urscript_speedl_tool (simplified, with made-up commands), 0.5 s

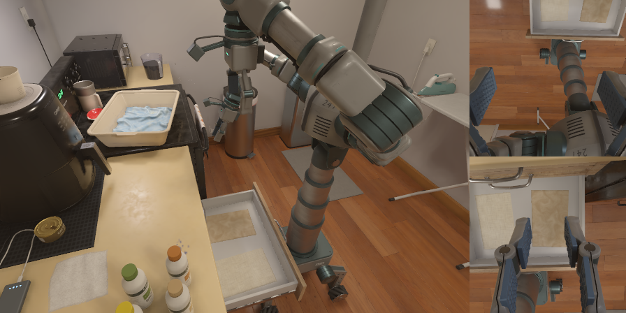R -68 577 864, -41 90 -14, -26 4 97, 33. L 12 264 531, 0 100 0, -26 -1 97, 96. Base. Camera 1170, 1 62 78, 100 -1 0

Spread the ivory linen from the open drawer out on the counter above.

right: speedl(in_tool([-0.001, 0.001, 0.000, -0.01, 0.00, 0.00]), a=5)
right: rq_move(167)
left: speedl(in_tool([0.000, 0.002, 0.000, 0.00, 0.00, 0.00]), a=5)
left: rq_move(0)
set_base([0.004, 0.125, -0.006])
